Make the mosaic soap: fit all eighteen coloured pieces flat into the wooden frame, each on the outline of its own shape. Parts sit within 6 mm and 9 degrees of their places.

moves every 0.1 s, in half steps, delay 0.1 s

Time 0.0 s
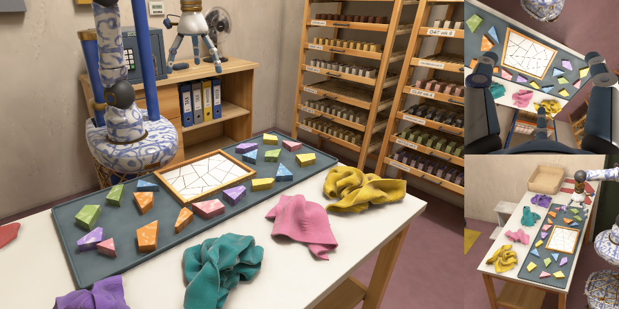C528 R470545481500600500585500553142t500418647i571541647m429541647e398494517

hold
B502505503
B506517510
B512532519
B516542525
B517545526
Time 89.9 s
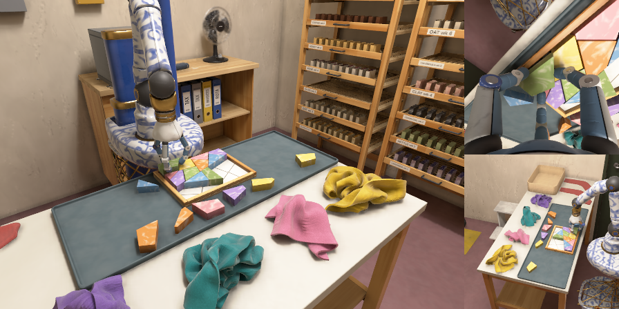C528 R449616457500600500584500446047t500468647i527515646m473515647e429496511

hold
R500500500
hold
Rt500507498i495496498m506494498
R500500500t500503499i498498499m503497499
R500502500t500499500i501500500m499500500
Rt500499500i501501500
Rt500499500i501501500m498501500
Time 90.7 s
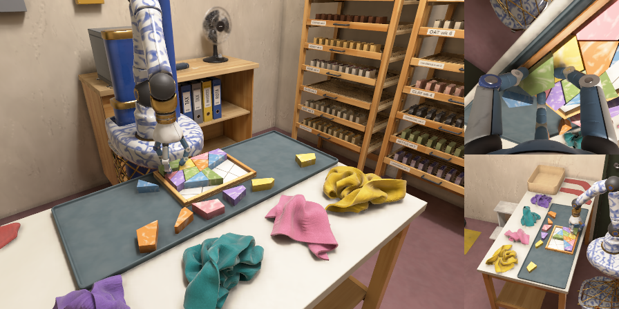C528 R449617457500600500584500446049t500466647i528515647m472516647e429496510

R500498500t500498500i502501500m498501500
R500494500t500496500i504502500m496502500
R505486493500504500500t500492500i508505500m492505500
R513478484500508500500t500490500i510506500m491506500
R526480465500516500500i508505500
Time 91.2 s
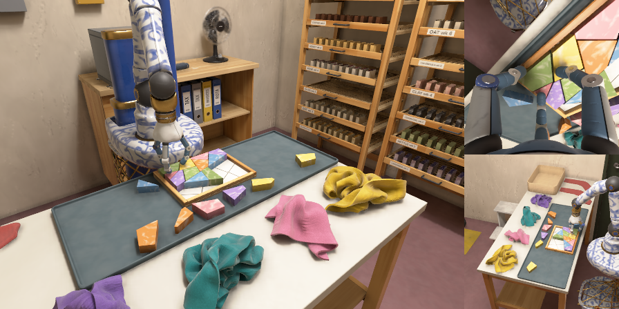C528 R451614456500600500583500444066t500458647i535520647m465520647e429496511

R540486445500526500500
R553494427500536500500
R564498415500540500500
R569500411499542498500
R569500411499544498500
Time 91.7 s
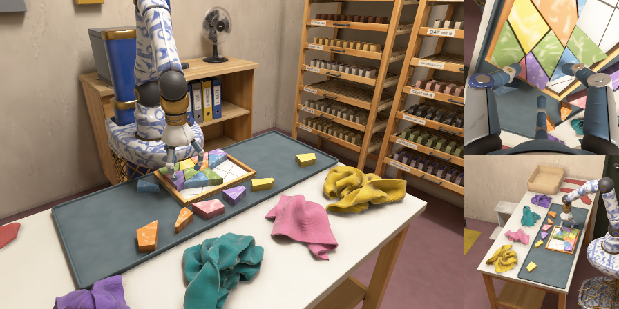C528 R463613439499600501563501423075t500454647i539522647m461522647e441502497

R566504411499544498500e565548443
R566510411499542498500e563554445
R559514422497538500500
R548518436497532500500
R532514457497520497500
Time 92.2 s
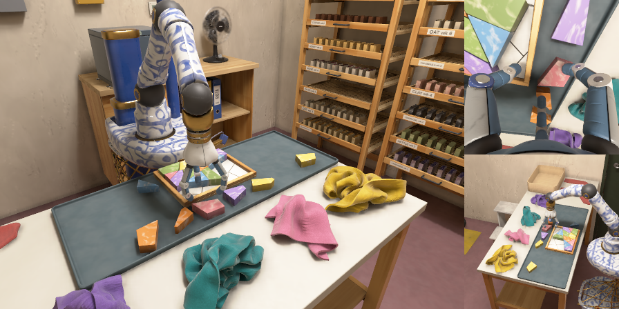C528 R482615414499600501527501404075t500454647i539522647m461522647e456516482

R516508476499510498500
R507504489499506498500
hold
hold
hold
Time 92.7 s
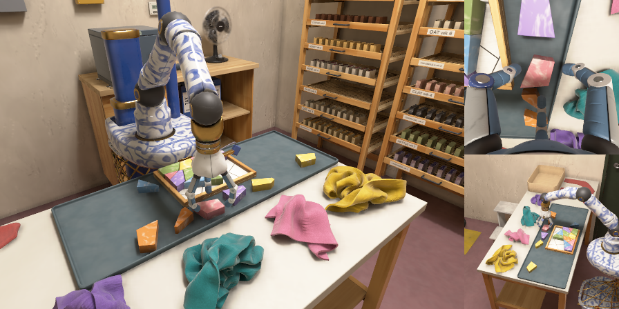C528 R484617411500600500522500402075t500454647i539522647m461522647e458519480

hold
R500510500t500504499i496498500m503498500
R500522500t500510499i492496500m508495500
R499524498t500512500i489494500m510494500
R500522500t500502500i498499500m502499500
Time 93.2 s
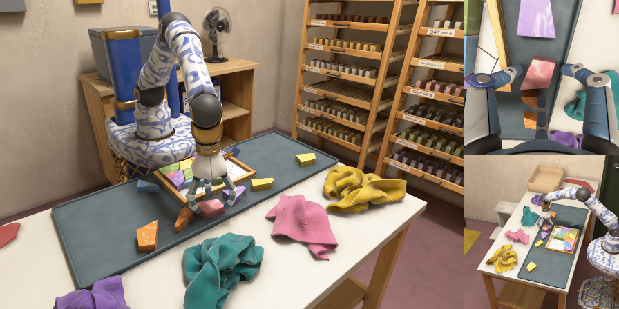C528 R484621411500600500522500402059t500463646i533519647m467519647e458520479

R498514501t500505499i493496498m507496498
R500506500t500501500i497498500m504498500
Rt500504499i496498499m504498499
Rt500506499i494496499m506497499
Ri493496498m506496498
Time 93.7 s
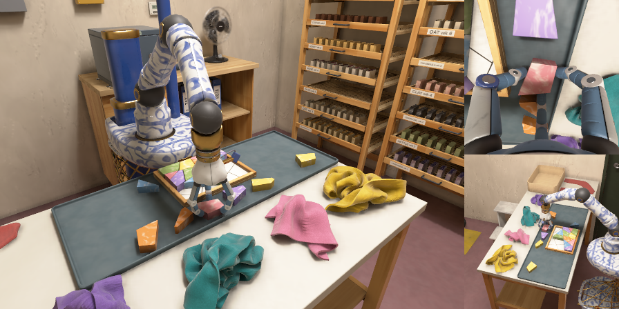C528 R484622411500600500522500402051t500465646i529517646m471517646e459521478

Rt500507499i493496498m507495498
Ri493496498
hold
R500498500i494495498
R500490500
R498478501
R500456506500494500500
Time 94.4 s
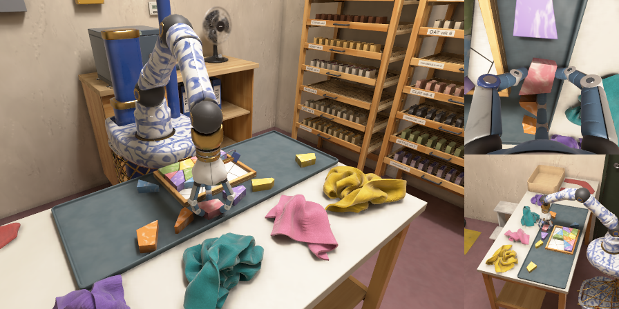C528 R484620411500600500522500402049t500466647i528516646m473516646e458520479

R500440513500484500500
R502448530500466500500
R504468549500446500500t500507498m505494498
R506486563498428501500
R505496574500416503500
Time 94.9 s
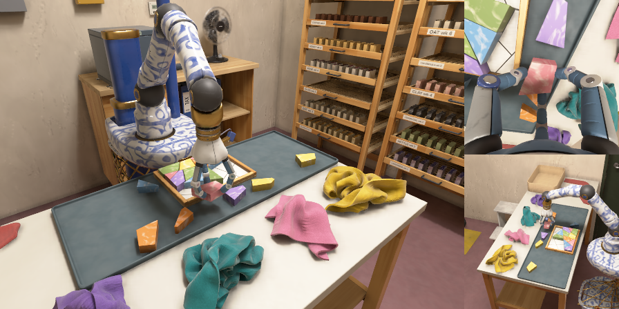C528 R485610421500600499558499419049t500466647i528516646m472516646e452511488

R506498579501410502500
R507498580501408502500
R507500580501406502500
R506502579501408502500
R506504579501408502500
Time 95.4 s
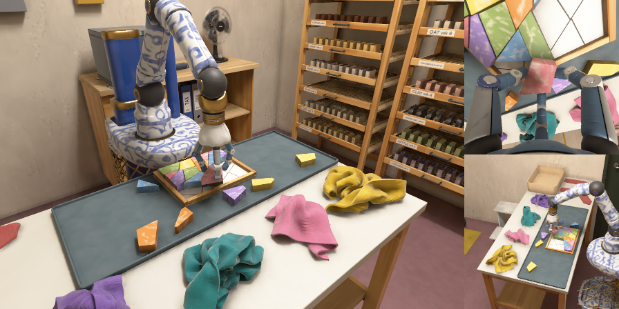C528 R487610443500600499600500492049t500466647i527516646m472516646e445503498

R506506576503412500500
R506510566503424500500
R504512551500440500500
R503508531500462500500
R501504517501482502500
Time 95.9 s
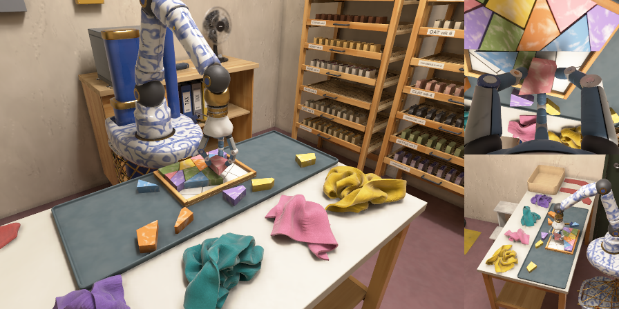C528 R488612458500600499585500553049t500466647i527516646m472516646e441500503

R501502504503494500500
R500500500i495495498
hold
hold
hold
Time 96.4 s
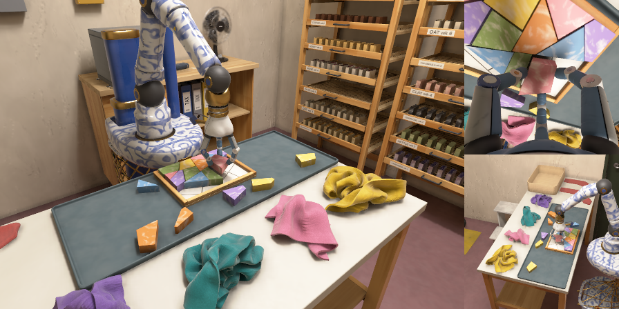C528 R488613459500600501583500555049t500466647i528516646m472516646e441500503

R500502500
R500504500
R500508500
R500510500
R498510501
R496508501
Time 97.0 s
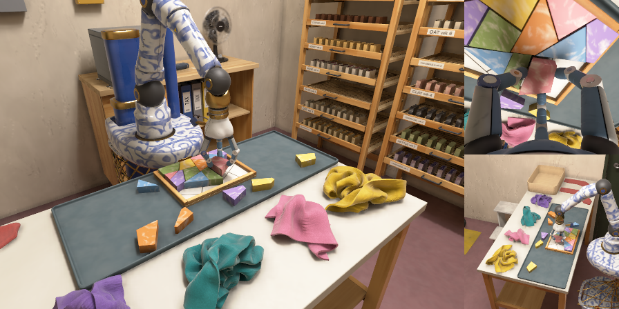C528 R488615459500600501584500555049t500466647i528516646m472516646e442500502

R494508500
R494508500
R497506500
Ri496495499m504494499
hold
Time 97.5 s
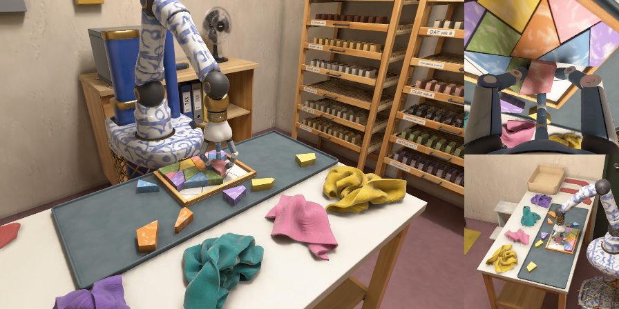C528 R487617459500600501584500555049t500466647i528516646m472516646e442501502

hold
R500500500t500504499i497497499m503497499
Rt500501500i500499500m501499500
Rt500499500i501500500m499500500
Rt500499500i501501500m498501500
R500496500t500498500i502501500
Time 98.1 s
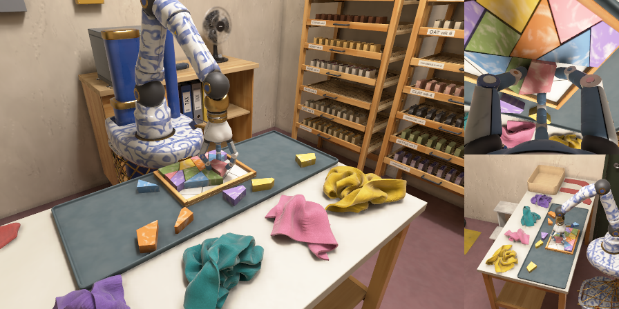C528 R487617459500600501584500555052t500464647i529516646m471516647e442501501

R502492499t500498500i503501500m498501500
R510484494499504498500t500497500i504502500m496502500
R524478485500510500500
R548482473500518500500i502502500m497502500
R570490459500524500500
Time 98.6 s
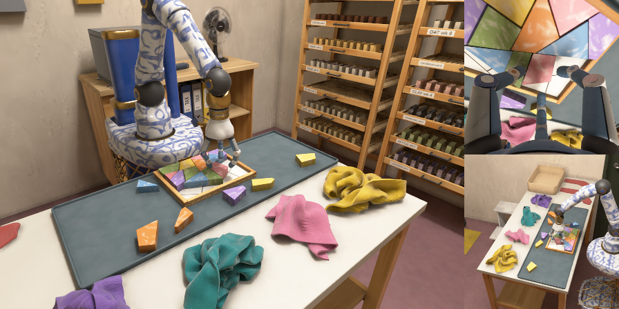C528 R493613456500600500587500549060t500461647i533519646m467519647e444502500

R587502448500532500500i501501500
R594510444500534500500
R585516449499530498500
R568518459499524498500
R542512475499516498500
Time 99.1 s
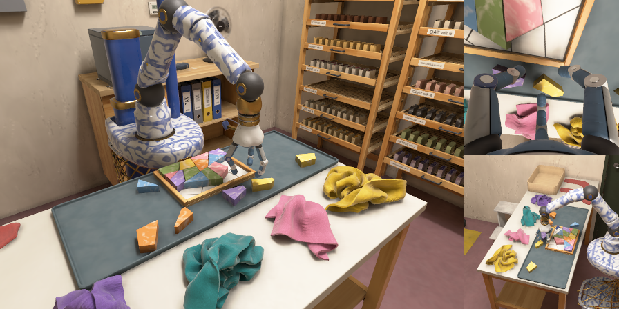C528 R515616443499600501597501523062t500461647i534520646m466519647e460514489

R523508486499508498500
hold
hold
R499498498499500498500
hold
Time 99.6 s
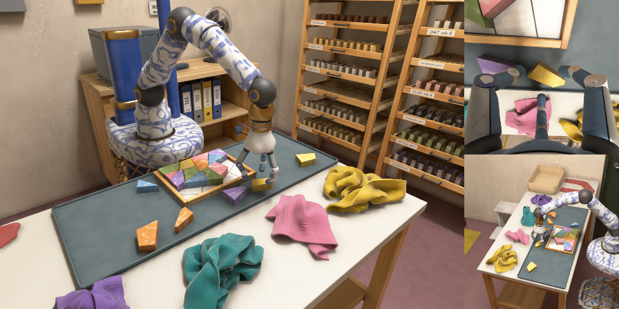C528 R518617441500600500598500520062t500461647i534520646m466519647e462516488

R500500500
hold
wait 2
R500510500t500506500i495497500m505497500
R500522500t500512500i491494500m510495500
R500526500t500513500i490494500m511494500
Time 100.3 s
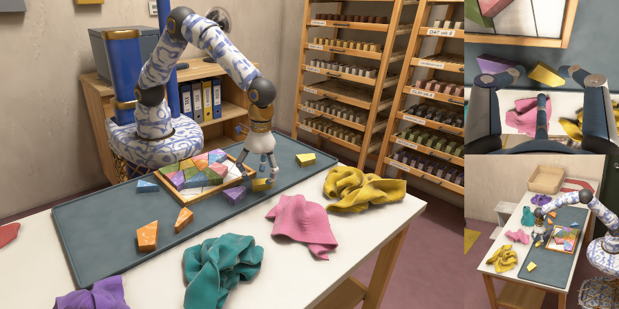C528 R518618441500600500598500520056t500464647i531518646m468518647e463517488

R498520501t500506500i491495500m509495500e510508502
R500512500t500505500i496498500m505497500
R501506502t500502500i499500500m501499500
Rt500505498i496498498m504498498
Rt500507497i492495496m509495496
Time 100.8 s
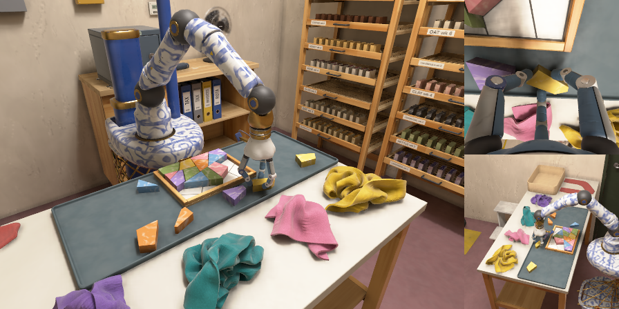C528 R518622441500600500598500520036t500475647i523513647m477513647e464518488

hold
Rt500506498i492495497
hold
Ri492496498
hold
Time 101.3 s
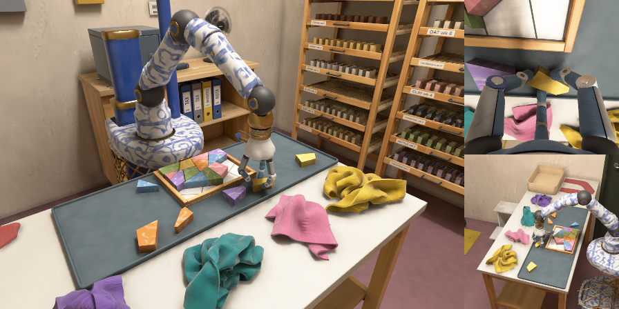C528 R518622441500600500598500520033t500476646i522512646m479512646e464518488

hold
R500490500
R500476500500502500500
R497456500500506500500
R492442499500514500500
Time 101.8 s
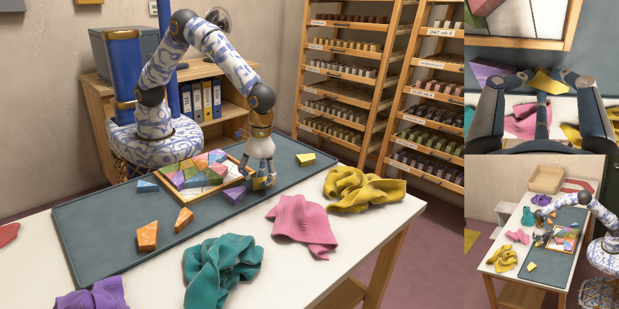C528 R518619441500600500598500518033t500476646i522512646m479512646e463517489

R482450497500532500500i491497497m508496497
R473468496500552500500
R465486495500570500500
R459496495500582500500
R457500492500588500500
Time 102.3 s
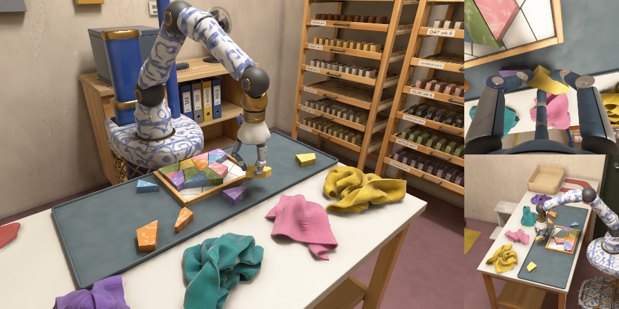C528 R511610440500600500596500473033t500477646i521513646m479512646e459511494

R454500492503590500500
R455498493503588500500
R455498493500590500500m509497497
R455500493498590501500
R455500493500590500500
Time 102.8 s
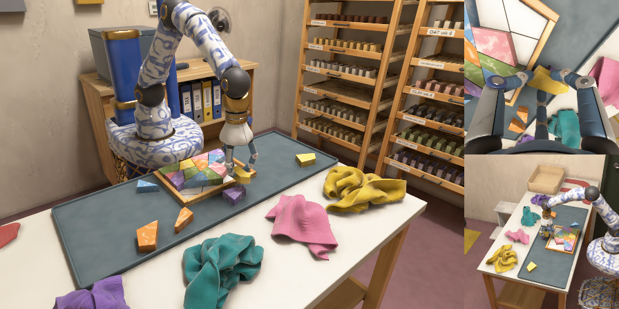C528 R499610438500600500544500410033t500477646i521513646m479513646e457508497

R455500493500588500500
R457500492500588500500
R455500493500590500500
R455500493500590500500e503496513
R455498493500588500500e505498512
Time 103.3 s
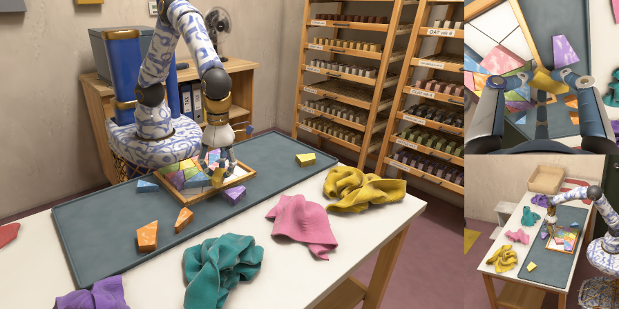C528 R485610436500600500454500411033t500477646i521513646m479513646e455506501

R455500493501588502500
R455504493501588502500
R458508493500584500500
R464512494500574500500
R472512495500558500500
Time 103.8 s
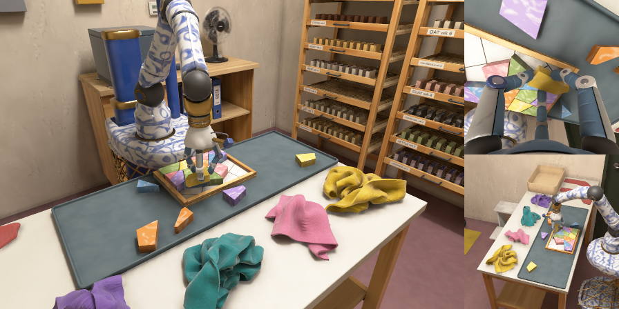C528 R474611434500600500406500465033t500477646i521513646m479513646e456507502

R483508496498536501500
R492504499498518501500
R496502498500506500500
Rt500504499i490497496
R500500500500500500500
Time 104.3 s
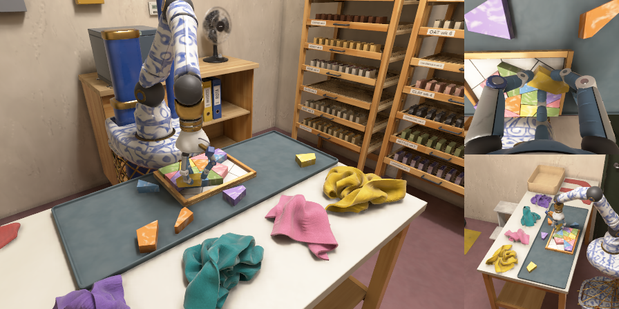C528 R471613433500600500401500488033t500477646i521513646m479513646e457507501

hold
hold
hold
R500502500502502499500
R499506498503504497500
R499508498
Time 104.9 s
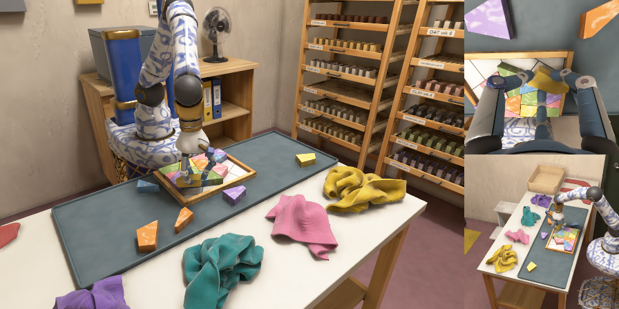C528 R471613434501600500401501490033t500477646i521513646m479513646e457507501

R499508498503502497500
R500508503
R501506504i491497497m510498497
R501506504
R500506503
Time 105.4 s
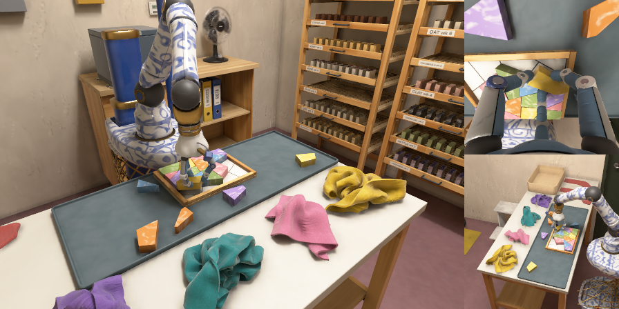C528 R471616434502600502400502491033t500477646i521513646m479513646e458508500

R500506503
R500506503
hold
hold
hold
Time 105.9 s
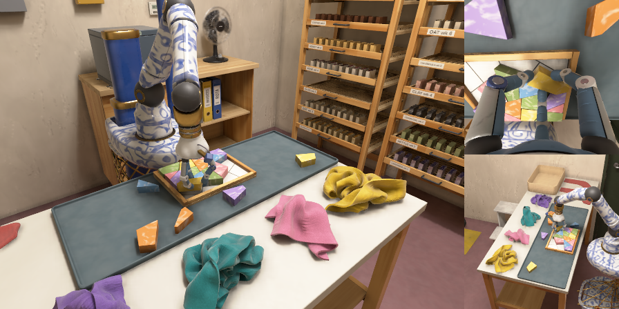C528 R471617434502600502400502491033t500477646i521513646m479514646e458508499

R500500500t500502499i495498498m504498498
R500502500t500499500i499500500m501500500
R500502500498500501500i501500500m499501500
Rt500498500i501501500m499501500
R500496500t500498500i501501500m498502500
R499492498500498500500t500497500i502502500m497502500
